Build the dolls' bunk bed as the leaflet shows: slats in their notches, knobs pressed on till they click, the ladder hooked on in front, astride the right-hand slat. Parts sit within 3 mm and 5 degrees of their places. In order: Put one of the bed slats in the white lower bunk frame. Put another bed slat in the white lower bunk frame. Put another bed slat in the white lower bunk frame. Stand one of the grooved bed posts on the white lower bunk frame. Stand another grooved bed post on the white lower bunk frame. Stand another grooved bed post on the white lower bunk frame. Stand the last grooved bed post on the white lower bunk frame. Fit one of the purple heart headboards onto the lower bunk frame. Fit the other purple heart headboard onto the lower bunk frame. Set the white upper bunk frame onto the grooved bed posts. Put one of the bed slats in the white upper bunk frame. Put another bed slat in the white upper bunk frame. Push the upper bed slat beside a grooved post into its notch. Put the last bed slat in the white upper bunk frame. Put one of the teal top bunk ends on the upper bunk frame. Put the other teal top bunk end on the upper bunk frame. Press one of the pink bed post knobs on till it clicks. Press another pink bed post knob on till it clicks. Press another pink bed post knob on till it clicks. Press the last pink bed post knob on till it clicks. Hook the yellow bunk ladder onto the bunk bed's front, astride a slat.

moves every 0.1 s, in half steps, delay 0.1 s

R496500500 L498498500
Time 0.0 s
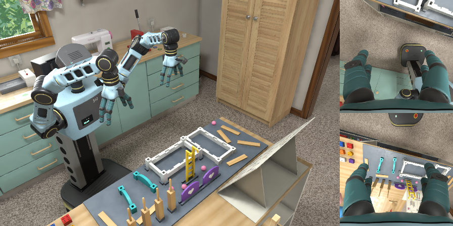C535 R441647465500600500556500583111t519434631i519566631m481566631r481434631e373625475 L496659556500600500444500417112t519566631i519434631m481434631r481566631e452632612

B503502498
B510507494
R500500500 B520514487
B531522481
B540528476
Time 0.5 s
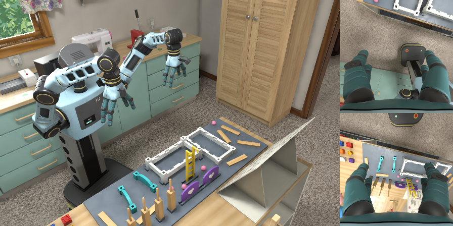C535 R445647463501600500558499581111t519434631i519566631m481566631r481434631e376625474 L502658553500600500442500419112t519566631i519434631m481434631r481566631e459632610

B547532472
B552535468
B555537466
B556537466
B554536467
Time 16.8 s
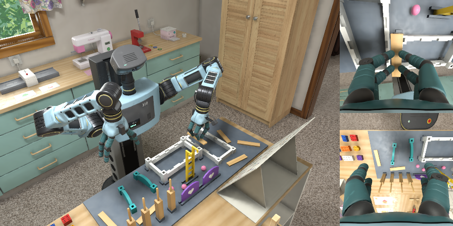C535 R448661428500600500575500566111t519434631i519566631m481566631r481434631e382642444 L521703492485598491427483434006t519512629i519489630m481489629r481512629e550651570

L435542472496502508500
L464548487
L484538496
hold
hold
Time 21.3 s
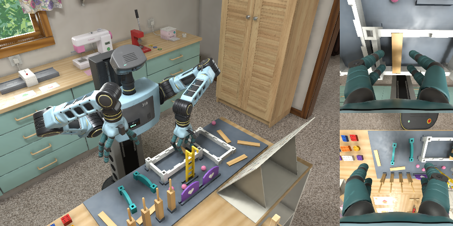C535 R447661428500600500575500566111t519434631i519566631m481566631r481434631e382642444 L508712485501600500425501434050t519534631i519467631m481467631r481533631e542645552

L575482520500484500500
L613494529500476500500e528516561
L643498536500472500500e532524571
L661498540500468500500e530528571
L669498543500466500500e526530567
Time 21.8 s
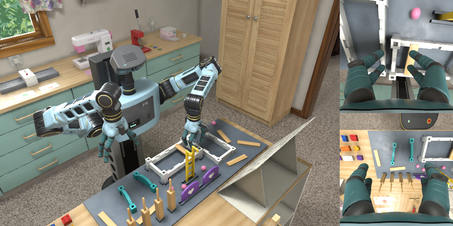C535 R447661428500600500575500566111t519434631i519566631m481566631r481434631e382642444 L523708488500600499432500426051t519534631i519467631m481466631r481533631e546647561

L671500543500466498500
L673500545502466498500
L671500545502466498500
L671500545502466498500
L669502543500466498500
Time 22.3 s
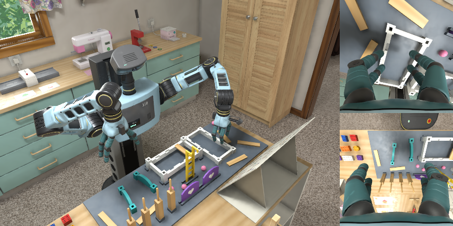C535 R448661428500600500575500566111t519434631i519566631m481566631r481434631e382642444 L557707496499600500451499413051t519534631i519467631m481466631r481533631e551653573

L665506543500468498500e508518490
L641516536500472498500
L609524529500478496500
L568528518500486496500
L536524509
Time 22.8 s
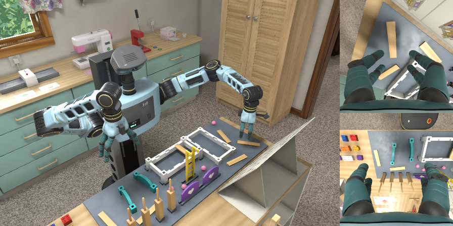C535 R448661428500600500575500566111t519434631i519566631m481566631r481434631e382642444 L587709503498600500470499405051t519534631i519467631m481466631r481533631e553658572

L514516504
hold
hold
hold
hold
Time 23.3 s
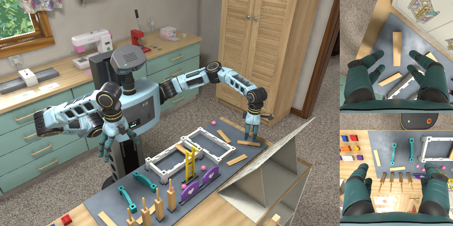C535 R448661428500600500575500566111t519434631i519566631m481566631r481434631e382642444 L591713504500600500473500404051t519534631i519467631m481466631r481533631e554659571

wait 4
L498498500
hold
hold
L498516500t500495500i500505500m500505500r500495500
L498534498
L498552498t500495500i500505500m500505500r500495500e510528500
L498560500t500495500i500505500m500505500r500494500e512532500
L498556502t500495500i500505500m500505500r500494500
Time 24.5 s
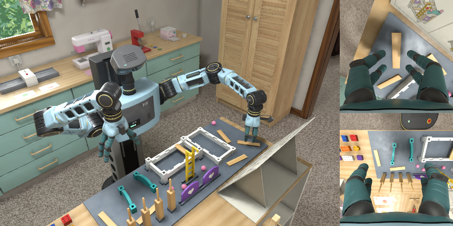C535 R448661428500600500575500566111t519434631i519566631m481566631r481434631e382642444 L591717504500600500473500404042t519529631i519471631m481470631r481529631e554661571

L498544502t500495500i500505500m500505500r500494500
L498528502t500495500i500505500m500505500r500494500
Lt500495500i500505500m500505500r500494500
Lt500495500i500505500m500505500r500494500
Lt500495500i500505500m500505500r500494500
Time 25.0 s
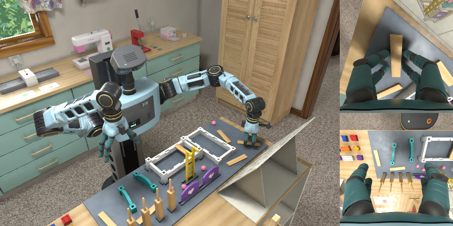C535 R448661428500600500575500566111t519434631i519566631m481566631r481434631e382642444 L591725504500600500473500404027t519521631i519478631m481477631r481521631e555665572

Lt500495500i500505500m500505500r500494500
Lt500495500i500501500m500505500r500499500
Lt500496499i500506498m500506498r500493498
Lt500495498i500510497m500509497r500490496
hold
Lt500496498
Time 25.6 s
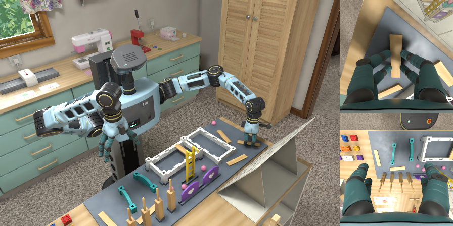C535 R448661428500600500575500566111t519434631i519566631m481566631r481434631e382642444 L591725504500600500473500404016t519515631i519483631m481483631r481515631e556665572

Lt500496499i500508498m500507498r500492498
Lt500496499i500506498m500506498r500493498
Lt500496499i500507498m500507498r500492498
Lt500496498i500508496m500508497r500491496
Li500510496m500509496r500490496
Lt500495498i500511496m500511496r500488495
Lt500494497i500512495m500512495r500487494
Lt500493497i500514494m500513494r500486493
L500500502t500492497m500514494r500485493
L500494502t500491496i500516493m500516493r500483492
L496478500i500517492m500517492r500482491
L492458500t500490495i500518491m500518491r500481490
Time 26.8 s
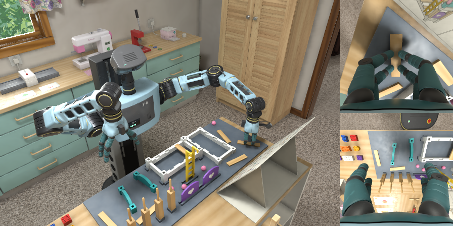C535 R448661428500600500575500566111t519434631i519566631m481566631r481434631e382642444 L591725504500600500473500404007t519511629i519488630m481487630r481510630e555665572

L472440493498504500500t500489495i500520491m500519491r500480490
L442430484496510502500t500488495i500521490m500520490r500479489
L407426473494516504500
L371428462494524506500
L349436456492528506500e488468502
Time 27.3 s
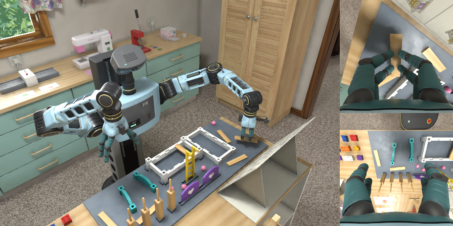C535 R448661428500600500575500566111t519434631i519566631m481566631r481434631e382642444 L584714502499600498469498405007t519511629i519488630m481487630r481510630e554661573

L335450453492530508500e486468494
L331466453492530510500
L331480453492530510500
L331492451492530512500
L329496451492530512500e487478454
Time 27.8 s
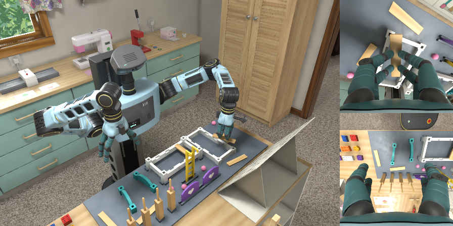C535 R448661428500600500575500566111t519434631i519566631m481566631r481434631e382642444 L553705492495600493451492413007t519511629i519488630m481487630r481510630e552656572

L329500451492530512500
L329500453492530512500
L331502453492530512500
L333506453492530512500
L349516458494526512500e472490421
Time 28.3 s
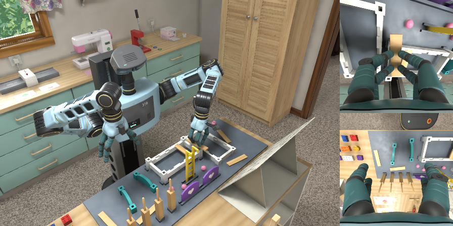C535 R448661428500600500575500566111t519434631i519566631m481566631r481434631e382642444 L520705482488599490435484425007t519511630i519488630m481487630r481510630e549651561

L375528465494522512500e474496431
L411534478496516510500
L448532489
L476524495
hold
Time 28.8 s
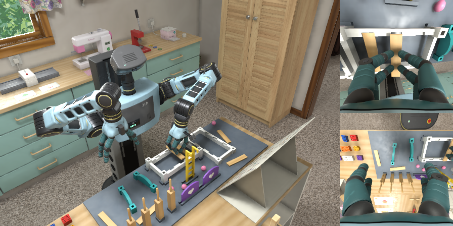C535 R447661428500600500575500566111t519434631i519566631m481566631r481434631e382642444 L497709476480598490427478436007t519511629i519488630m481487630r481510630e544650549

hold
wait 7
L500500504
hold
hold
hold
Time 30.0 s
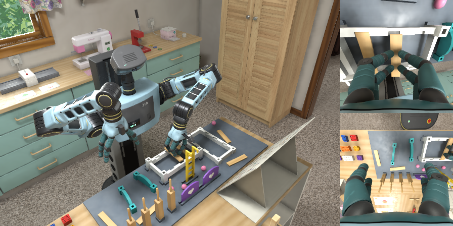C535 R447661428500600500575500566111t519434631i519566631m481566631r481434631e382642444 L496711475479597489427477436007t519511629i519488630m481487630r481510630e544651548

L502500502
L504504502500500498500
L504508502
L502510502
L502508500
L504506498
L504504498496498498500
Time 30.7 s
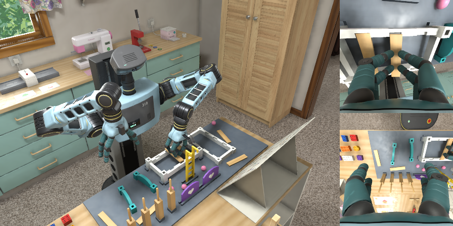C535 R447661428500600500575500566111t519434631i519566631m481566631r481434631e382642444 L497713475480597489426478436007t519511629i519488630m481487630r481510630e544651548

L500504500492498494500
L498504504490498492500
L500504506492498494500
L500504506500498492500
L498504504510498486500
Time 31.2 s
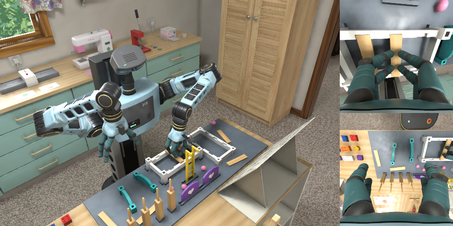C535 R447661428500600500575500566111t519434631i519566631m481566631r481434631e382642444 L497714475483598485426478436007t519511630i519488630m481487630r481510630e544651549

L496504500519500479500
L494506498523500473500
L494508498521500475500
L494508498514500482500
L496504500508500490500
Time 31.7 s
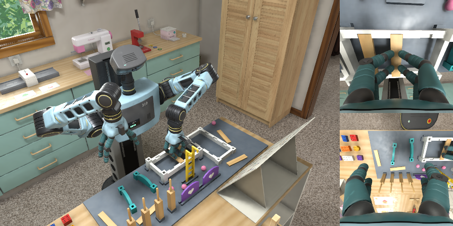C535 R447661428500600500575500566111t519434631i519566631m481566631r481434631e382642444 L497715475497600496425495434007t519511630i519488630m481488630r481511630e538647542

hold
hold
hold
R494514492t500506500i500494500m500494500r500506500 Lt500488494i500521489m500520490r500478488
R487532480500498500500t500512500i500488500m500488500r500512500 Lt500494496i500513493m500512494r500486493
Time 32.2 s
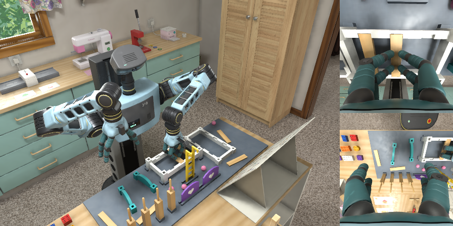C535 R447661428500600500575500566111t519434631i519566631m481566631r481434631e382642444 L496716475501600500425500434007t519511630i519488630m481488630r481511630e536647539

R473566455500496502500t500511500i500489500m500489500r500511500 L500498502t500506500i500497499m500497499r500503499
R462596435500494502500t500511500i500489500m500489500r500511500 Lt500515501i500486501m500486501r500515501
R452622417500494500500t500511500i500489500m500489500r500511500 L500492502t500517502i500483502m500484502r500517501
R447636408500492500500t500511500i500489500m500489500r500511500 L500486502t500511502i500487502
R445642404498492500500t500511500i500489500m500489500r500510500 L500474502t500504501m500494501r500506501
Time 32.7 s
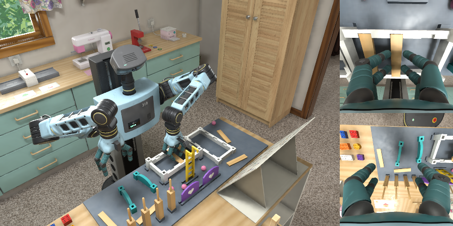C535 R442674418500600500573500568083t519451631i519550632m481550632r481450632e376650440 L496715475501600500425500434029t519524631i519479631m481478630r481521630e536647539

R447644408498492500500t500511500i500490500m500490500r500510500e458570489 L502462504i500498500m500498500
R454640421498494500500t500504500i500490500m500490500r500510500 L518452508
R464632439498494502500t500505500i500496500m500496500r500504500 L540446517
R477608463i500496500m500496500r500504500 L581444532
R488578484t500504499i500495499m500495499r500505499 L619442545e542500581
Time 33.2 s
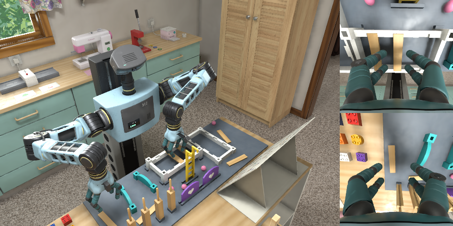C535 R433702401500600501570499571056t519464631i519536632m481536632r481463632e368664438 L498708475501600499425500434039t519528631i519473631m481473631r481527631e537645542

R494544496t500509498i500485497m500485497r500515497 L650442558e547508595
Rt500500499i500499500m500499500r500501500 L666442565e545514599
Rt500497500 L674442569502500500500e539520595
Rt500496501i500506501m500506501 L676442569e532522583
L676444569e524522571
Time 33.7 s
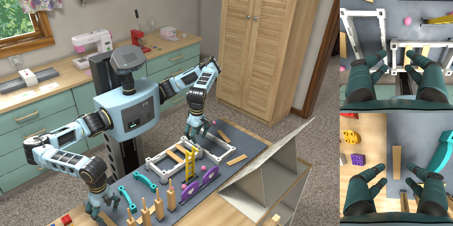C535 R431713398499600500569500572046t519468630i519531631m481531631r481469631e366668438 L526697485500600499425499434039t519528631i519473631m481473631r481527631e546647560

Rr500499500 L670444567e516518554
L644446558
L613448547
L571458530
L538468515
